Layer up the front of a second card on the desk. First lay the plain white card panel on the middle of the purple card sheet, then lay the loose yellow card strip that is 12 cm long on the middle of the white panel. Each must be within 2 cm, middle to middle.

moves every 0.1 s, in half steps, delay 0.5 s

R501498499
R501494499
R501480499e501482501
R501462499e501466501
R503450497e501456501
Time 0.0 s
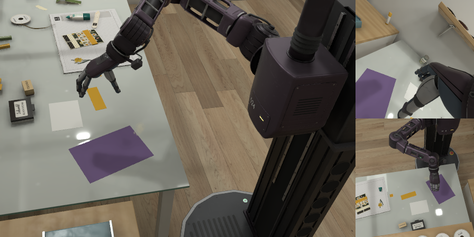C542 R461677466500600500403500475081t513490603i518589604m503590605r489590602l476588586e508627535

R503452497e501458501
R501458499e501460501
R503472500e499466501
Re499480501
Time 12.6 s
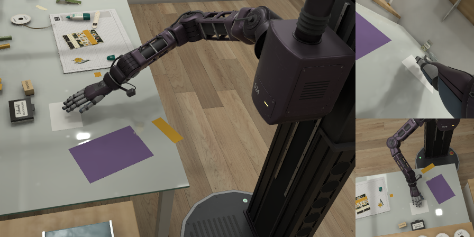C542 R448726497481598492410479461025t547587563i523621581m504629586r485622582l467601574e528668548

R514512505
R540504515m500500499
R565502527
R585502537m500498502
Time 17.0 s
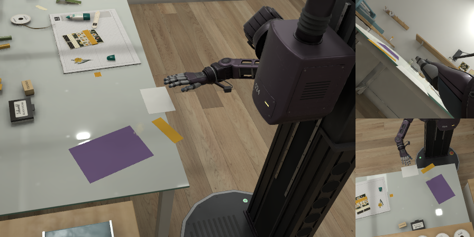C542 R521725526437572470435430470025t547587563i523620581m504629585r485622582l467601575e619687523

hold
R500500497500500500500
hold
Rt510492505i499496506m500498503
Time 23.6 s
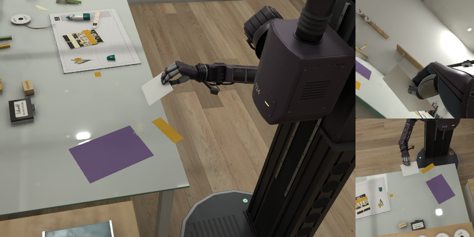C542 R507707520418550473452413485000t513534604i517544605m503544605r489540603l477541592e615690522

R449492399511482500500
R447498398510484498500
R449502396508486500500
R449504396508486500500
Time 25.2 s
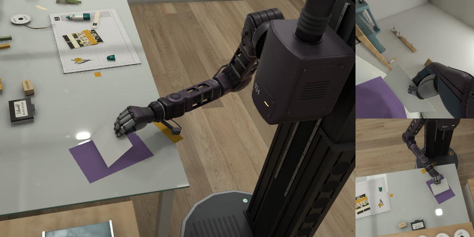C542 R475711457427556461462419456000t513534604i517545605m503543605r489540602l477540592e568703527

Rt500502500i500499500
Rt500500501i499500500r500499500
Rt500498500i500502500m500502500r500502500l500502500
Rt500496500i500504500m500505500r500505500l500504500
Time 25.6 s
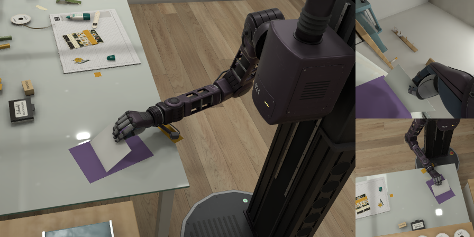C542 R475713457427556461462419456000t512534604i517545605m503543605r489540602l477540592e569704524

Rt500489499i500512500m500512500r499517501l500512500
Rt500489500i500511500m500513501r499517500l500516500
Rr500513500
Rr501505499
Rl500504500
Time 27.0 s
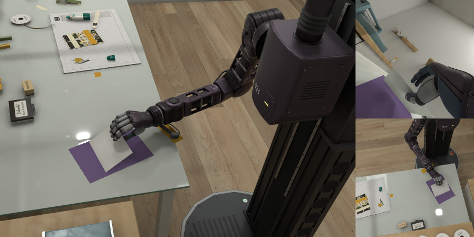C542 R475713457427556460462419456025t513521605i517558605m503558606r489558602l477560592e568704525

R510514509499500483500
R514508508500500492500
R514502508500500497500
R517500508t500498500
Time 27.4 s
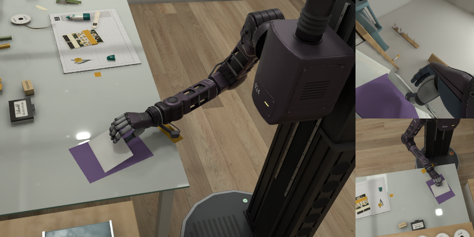C542 R475717457435565460450424458025t513521605i517558605m503558606r489558602l477560592e561699533

R517496511
R522488512t500497501
R532476516
R549468523500502500500t500499500
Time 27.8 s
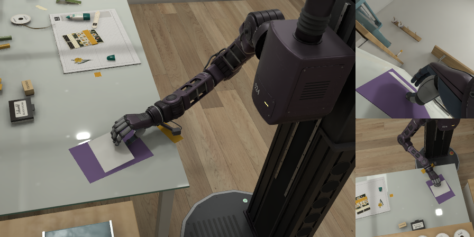C542 R478720459442571459442429459022t513523604i517558605m503558606r489558602l477560592e560696537

R566466531t500501500
R582470535499502501500e590474529
R591480537497502503500t500501500e628482506
R595492538495502506500
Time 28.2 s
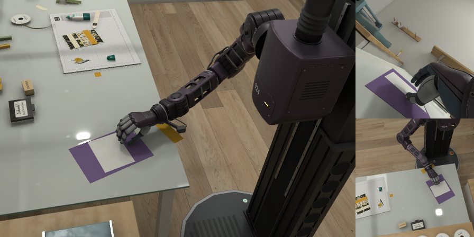C542 R482718462442571459442429459025t512520605i517558605m503558606r489558602l477560592e564694541

R598500541495500509500
R601508544496500507500
R600514542497500506500e668472364
R594522540e626462380
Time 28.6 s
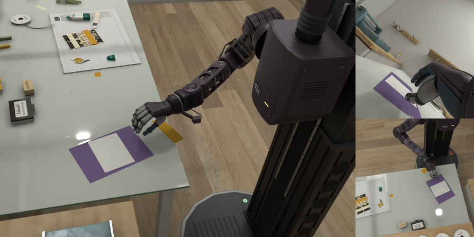C542 R496712469441570460442429460025t513520605i517558605m503558606r489558602l477560592e581688547

R578524533497502503500e580464416
R558524526e547472446
R535518513
R514510505
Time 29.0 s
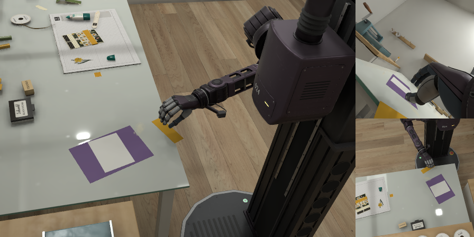C542 R516712477438566457446425463025t513521605i517558605m503558606r489558602l477560592e618685527

hold
hold
hold
R498500496
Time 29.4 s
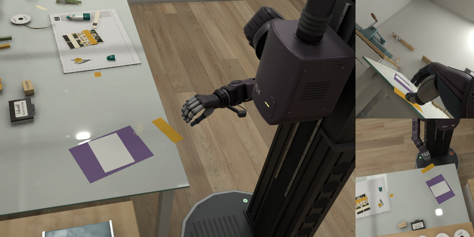C542 R531716484436564457447423464025t513521605i517558605m503558606r489558602l477560592e630679514

hold
Re496492529
Re490486553
Re486482563
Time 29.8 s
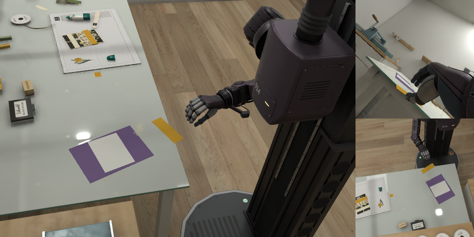C542 R532716484436564457447423464025t513521605i517558605m503558606r489558602l477560592e630679513

Re483484557
Re482484552
R499502499500500503500t500501500i500499500m500499500l500499500
R497506497496500507500
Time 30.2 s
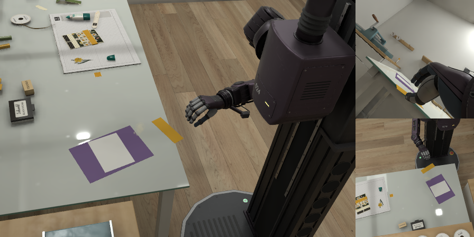C542 R532716484436564457447423464025t513521605i517558605m503558606r489558602l477560592e629677519

R494514495491500513500
R491522492485500522500
R488528492481500529500e483560433
R490532491480498531500
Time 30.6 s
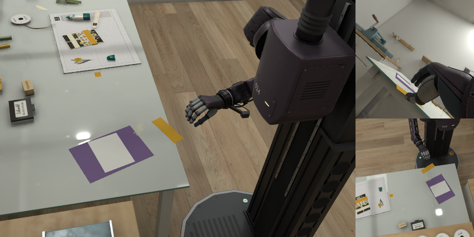C542 R532717484436564457447423465025t513521605i517558605m503558606r489558602l477560592e626674528

R488530489480498528500
R484526488481500526500e455548475
R478520485487500520500e456540486
R471512479492500512500e463530490
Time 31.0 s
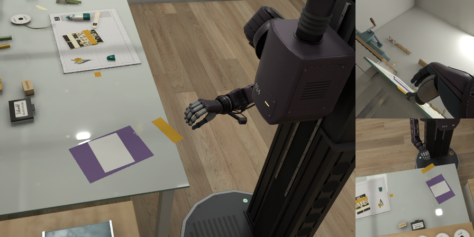C542 R530720483428549452459413472023t513521605i517557605m503557606r489558602l477559592e625683519

R468506476e473522491
R471502479
R478500483
R484500488500500500500
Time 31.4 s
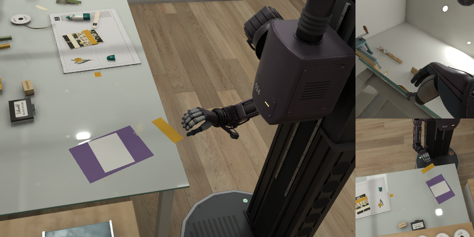C542 R527725481420528446477404484023t513522605i517557605m503557606r489558602l477559592e616693512

R491500492
hold
hold
hold
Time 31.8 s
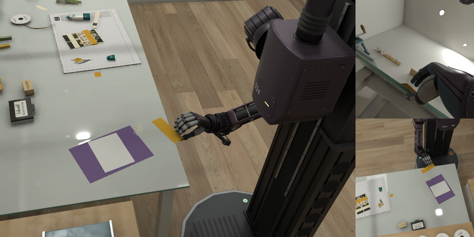C542 R521725477420526446478403485023t513522605i517557605m503557606r489558602l477559592e612697510

Rt500506500i501494500m500494500r500495500l500495500
hold
Rt500506500i500494500m500494500r500495500l500494500
Rt500506500i500494500m500494500r500495500l500494500
Rt500506500i500494500m500494500r500495500l500494500
Rt500506499i500494499m500493499r500495500l501494500
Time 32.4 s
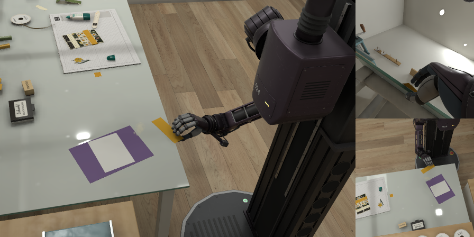C542 R520725476420526446479403486023t513522605i517557605m503557606r489558602l477559592e611698509

Rt500506499i500494499m500494499r500495500l501494500
Rt500504499i500498499m500498499r500491500l500494500
Rt500506498i499498499l500494500
hold
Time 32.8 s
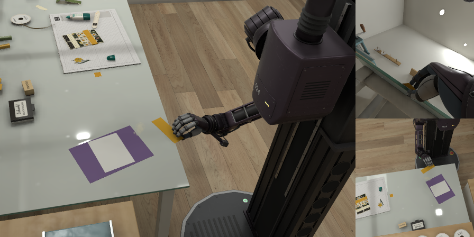C542 R520725476420526446479403486005t513530605i518548606m503547606r489550602l476550592e611697509

R499498499i500497499m501497499r501498499l501497499
R499494499r501497499
R499486499501500499500
R499474499503500497500
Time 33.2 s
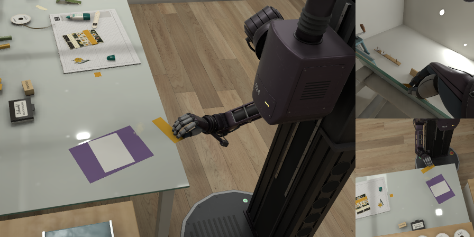C542 R520725476420526446479403486000t513533605i518544605m503545606r489543603l476544592e611697509

R497462497504500493500
R496452496509500487500
R493452493513500482500e529472519
R490458491515500478500
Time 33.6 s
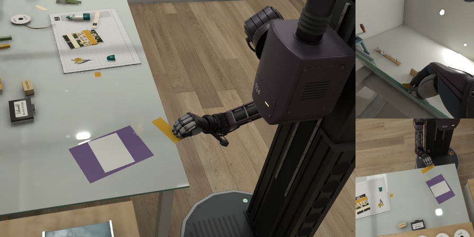C542 R520724476420526446479403486000t513533604i518544605m504544606r489542603l477540591e612697510

R487468491515500478500
R488478492512500484500
R491488495507500490500
hold
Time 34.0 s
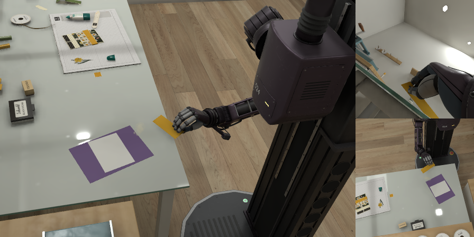C542 R520716476422534447472406481000t513534604i518544605m504543605r489541603l477540591e617692513

hold
R500500497
hold
R496500496
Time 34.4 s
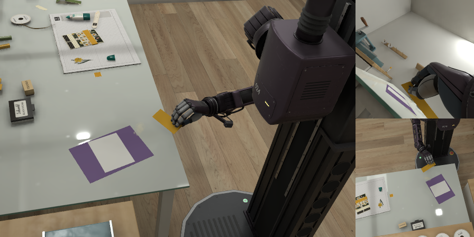C542 R518711475428549451460413472000t513534604i518544605m504543605r489541603l477540591e618689520

R484500488503500500500t501506499i499496499m500500499
R466498477504500498500
R442496460508498497500
R421494447510498495500
R408496440510498495500
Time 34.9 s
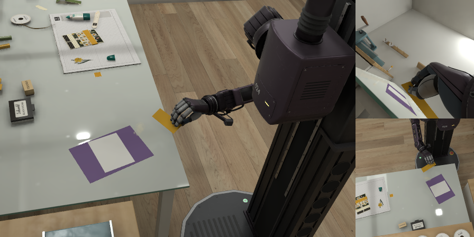C542 R518711474428550451459413472000t513534604i518544605m504543605r489541603l477540591e618689520

R405500438513498495500
R410506439514498494500
R415512444513498495500
R430518452508498497500
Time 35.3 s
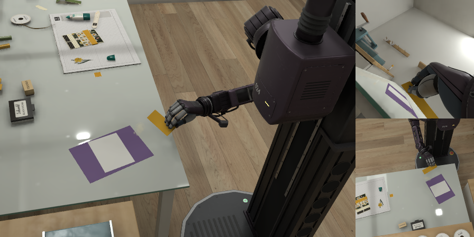C542 R509710469430553452458415468000t513534605i517545606m504544605r489541603l477540591e606695524

R444522460
R459524471
R474524481
R488518489
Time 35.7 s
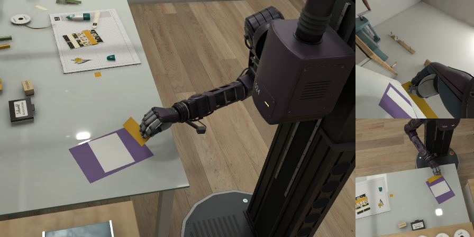C542 R489712456432559457455420460000t513534605i517545606m504544605r489541603l477540591e578702528

R496512496501500499500
R501506499
hold
R501500499
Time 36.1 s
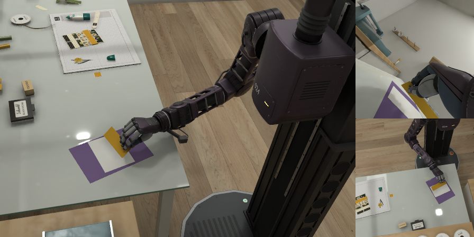C542 R479716450433561457455421459000t513534605i517545606m504544605r489541603l477540591e568705523

hold
hold
Rt500503499i500498499
Rt500499500i500499500r500500501
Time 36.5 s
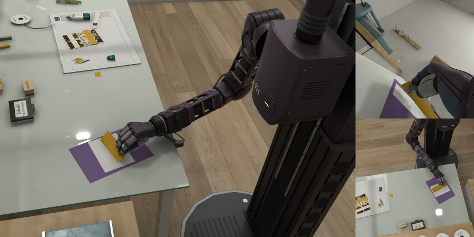C542 R479718449433561457454421459000t513534605i517545606m504544605r489541603l477540591e568705522

Rt500498500i500502500m500502500r500502500l500502500
Rt500496500i500504500m500505500r500505500l500504500
Rt500490499i500511499m500511500r500515500l499513501
Rt500489500i500511500m500511501r500512500l499516501
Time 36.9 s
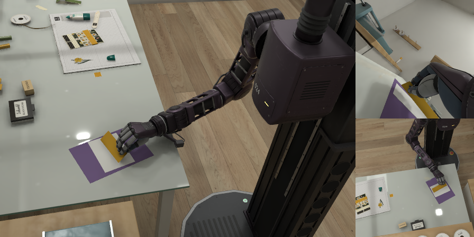C542 R479718449433561457454421459000t513534605i518545606m504544605r489541603l477540591e568705522

Rl500511500
Ri500503500r500505499l501506500
Rl500504500
Rm500501500l500503500
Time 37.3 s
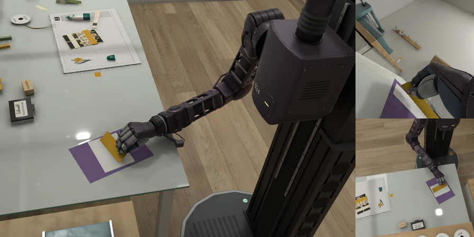C542 R479718449433561457454421459007t513530605i518549605m504549605r489547603l477545592e568705522

hold
hold
R500500497500500497500
R499502499501500490500
